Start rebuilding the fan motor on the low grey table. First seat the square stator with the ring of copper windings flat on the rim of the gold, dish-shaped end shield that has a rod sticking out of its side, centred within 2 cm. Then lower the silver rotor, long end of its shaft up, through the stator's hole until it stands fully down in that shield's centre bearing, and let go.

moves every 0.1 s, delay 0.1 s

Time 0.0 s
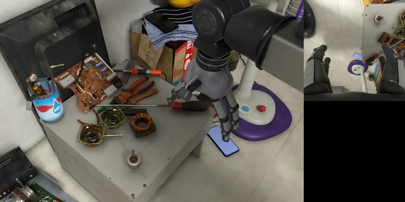C547 R525620350500600500424500565126t518426647i518574647m482574647r482426647e541559331

hold
R499500501501502500500t500506500i500494500m500494500r500506500
R497500502502505500500t500512500i500489500m500489500r500511500
R495500503505509501500t500511500i500489500m500489500r500511500
R494499505507512501500t500509499i500490499m500490499r500510499
R492499507509517502500t500506500i500490500m500490500r500510500
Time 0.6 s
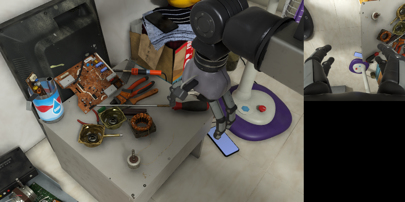C547 R523620351499600505430496571108t518438647i518562647m482562647r482438647e540559330

R490498509510520504500t500505500i500496500m500496500r500504500
R489497509511522505500t500505500i500496500m500496500r500504500
R488495509511522506500t500500501i500492501m500492501r500508501
R487494510512522507500t500511501i500474499m500474499r500526499
R488493510512522508500t500501500i500500499m500500499r500500499
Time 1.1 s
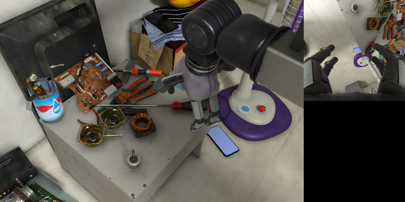C547 R518618357497597524461477589090t518445647i518551647m482551647r482449647e537559325

R488492510511521509500t500508500i500495500m500495500r500505500
R488491510511521511500t500497499i500513500m500513500r500487500
R488490511511520512500
R488488510511520513500t500496499
R487487510511519514500
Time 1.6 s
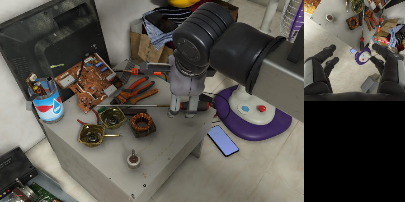C547 R511614363493589544502456590087t518448647i518551647m482551647r482449647e534559319

R488486510510518515500
R488485511510518516500
R488484511510517518500
R487483511509516519500
R487483511508514519500
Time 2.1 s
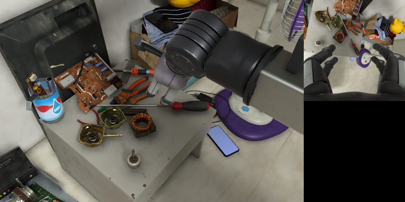C547 R505606369486577562543448574090t518447646i518553647m482553647r482447647e532559314

R487482512508513520500
R488481512507513521500
R488480512507512522500
R487479512506511523500
R487479512505509524500
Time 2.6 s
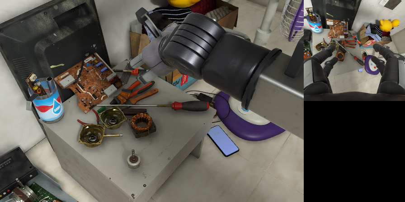C547 R499597375478563575573460555090t518447646i518553647m482553647r482447647e531559312

R486478513505508525500
R488480512504506523500
R490483510503504519500
R492486507502503516500
R494490505501502512500
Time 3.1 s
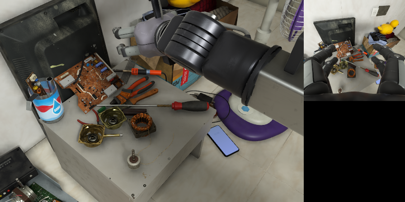C547 R491586382465545582590492542090t518447646i518553647m482553647r482447647e531559314

R496493503501501507500
R498497502
hold
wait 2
R500501500
R500504500e501504500
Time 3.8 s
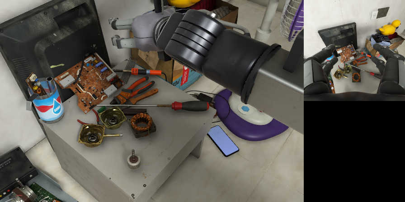C547 R490584383463541583591499541090t518447646i518553647m482553647r482447647e531559315

R500508500e501508500
R500513500e501513500
R500516500e501516500
R500520500e501520500
R500523500e501522500
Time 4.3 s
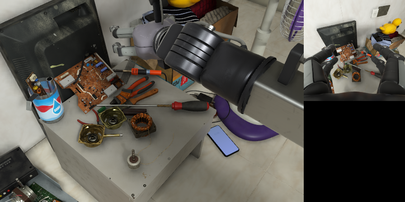C547 R490589383463541583591499541090t518447646i518553647m482553647r482447647e531563315

R500527500e500523501
R500530500e500523502
R500529500e500523502
R500528500501500501500e500523501
R500526500e501523500
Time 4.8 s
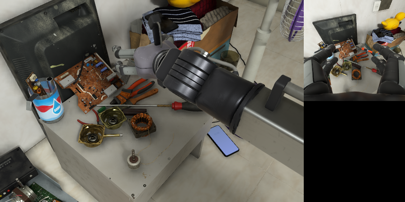C547 R490603383463542583591500541090t518447646i518553647m482553647r482447647e531575315

R500526500e500523500
R500526500e500523500
R500526500e500523500
R500526500e500523500
R500526500e500523500
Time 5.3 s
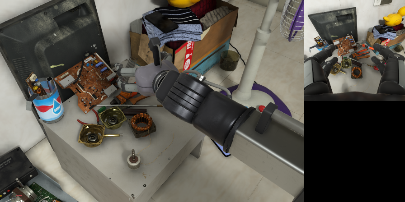C547 R490615383463542583591500541090t518447646i518553647m482553647r482447647e531588315

R500526500e500523500
R500526500e500523500
R500527500e500523500
R500525500e500523500
R500525500e500523500
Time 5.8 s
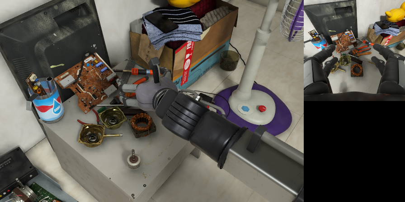C547 R490628383463542582591500541090t518447646i518553647m482553647r482447647e531600315

R500526500e500523500
R500527500e500523500
R500526500e500523500
R500525500e500523500
R500526500e500523500
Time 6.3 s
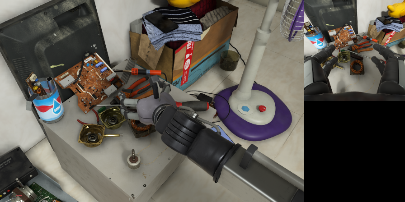C547 R490640383463542583591500541090t518447646i518553647m482553647r482447647e531613315

R500526500e500523500
R500527500e500523500
R500526500e500523500
R500525500e500523500
R500526500e500523500
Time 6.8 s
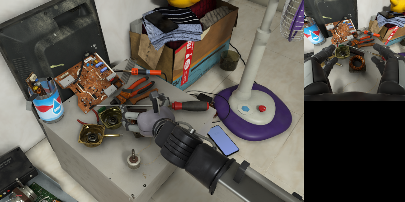C547 R490653383463542583591500541090t518447646i518553647m482553647r482447647e531625315

R500525500e500523500
R500523500e501523499
R500519500e501522498
R500513500e501515499
R500509499e501509499
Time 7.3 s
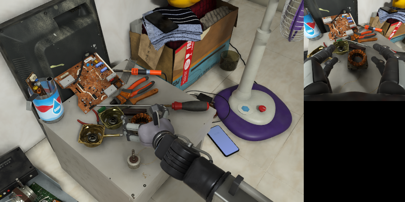C547 R490664383462541583591500541090t518447646i518553647m482553647r482447647e531638315

hold
R500501500
hold
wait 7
R499502504499500500500
R498505509498499499500
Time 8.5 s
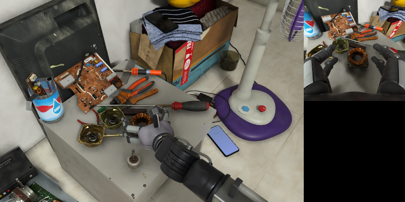C547 R490665383462541583591500541090t518447646i518553647m482553647r482447647e532640315

R498509514496499498500
R498512517494499497500
R497515516493500497500
R497517514491500496500
R498516508492500496500
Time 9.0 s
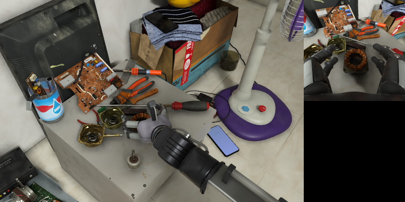C547 R489669389463548580591500542090t518447646i518553647m482553647r482447647e529640323

R499513504494499497500
R500507501496499498500
hold
hold
hold
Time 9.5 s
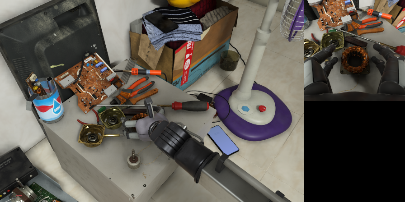C547 R488675392465558574590500543090t518447646i518553647m482553647r482447647e528640328

hold
Rt500510500i500495500m500495500r500505500
Rt500515500i500490500m500490500r500510500
Rt500513500i500489500m500489500r500511500
Rt500505500i500489500m500489500r500511500
Rt500501500i500488500m500494500r500512500
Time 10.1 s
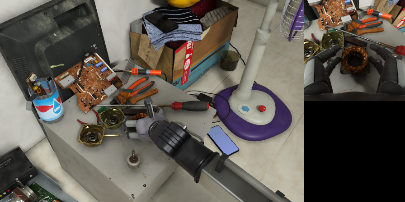C547 R488676392465558574590500543066t518461647i518543647m482544647r482457647e528640328

Rt500503500i500488500m500501500r500500499
Rt500509500i500495500r500499500
Rt500505500i500495500
Rt500505500
Rt500503499i500493498m500494499r500506499
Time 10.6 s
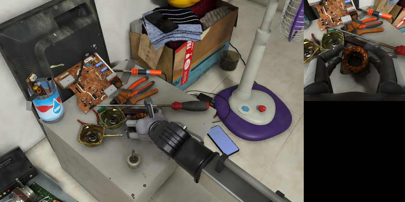C547 R488676392465558574590500543047t518468647i518531647m482545647r482457647e528640328

Rt500513496i500480494m500479497r500522496
Rt500523492i500467486m500462491r500538490
Rt500527489i500463481m500452484r500547483
Rt500515494i500479490m500456487r500543486
Rt500481507i500528511m500486500r500512500
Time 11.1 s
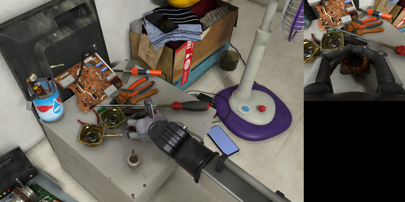C547 R488676392465558574590500543000t518490640i518501635m482542646r482460646e528640328

Rt500480507i500529511m500483500r500514500
Rt500484505m500480499r500516500
Rm500478498r500519499
Rm500475497r500522498
Rm500473497r500524497
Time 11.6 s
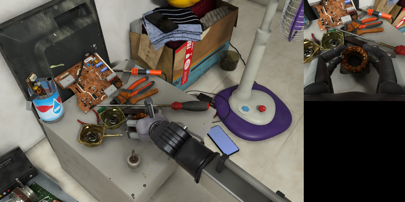C547 R489675391465558574590500543041t518471646i518529646m482542648r482459648e528640328

Rm500470496r500526496
Rm500468495r500528495
Rm500466493r500530494
R499495500m500464492r500532493e499496500
R499487500m500462491r500534493e499488500
R499479500m500460490r500536492e499480500
R500477500m500458488r500539490e500478500
R500481500m500457487r500541489e500482500
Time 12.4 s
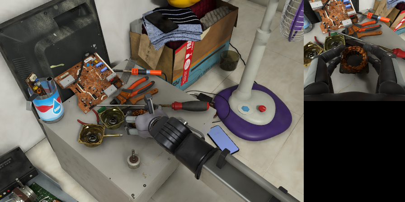C547 R488670391465558574590500543042t518471646i518529646m482540648r482458648e527636328

R501489500m500456486r500543488e500490499
Rm500454485r500545486e500498499
Rm500453483r500547485
Rm500452483r500549483
R500500500
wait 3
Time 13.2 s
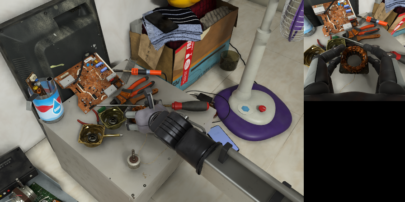C547 R488666392465558574590500543042t518471646i518529646m482540648r482458648e528631328

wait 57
R497500498500498500500
R494500498500495500500
R490499497500491500500
R487500497500488500500
R482500495500485500500
R479500495500482500500
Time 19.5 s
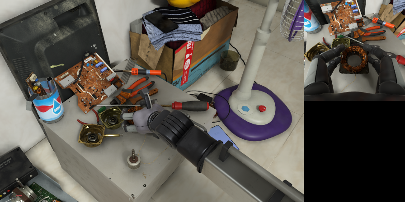C547 R484666391457558569585500553042t518471646i518529646m482540648r482458648e528631330

R478500495500481501500
R478500495500481501500
R478500495500481500500
R479499495500481500500
R478499495500481500500
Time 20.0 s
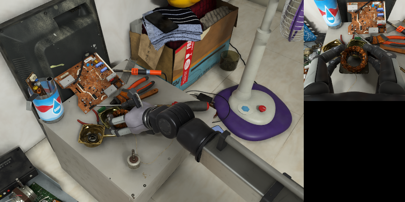C547 R472666387437558552563500577042t518471646i518529646m482540648r482458648e528631337

R478499494500481500500
R478499495500480500500
R478499495500481500500
R478499496499481500500
R478499495499481500500
